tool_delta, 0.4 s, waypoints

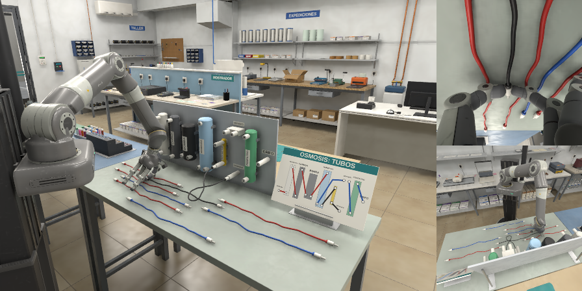R -389 664 1446, -30 94 14, -54 -5 -84, 8, tips 0 -18 158, 30 124 158, 0 13 160, -30 123 158. Base. Camera 670, 0 31 95, 100 1 0

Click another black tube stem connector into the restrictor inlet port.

R501501502500500500492t500513492i500490508m500478486r500487510 B500500500
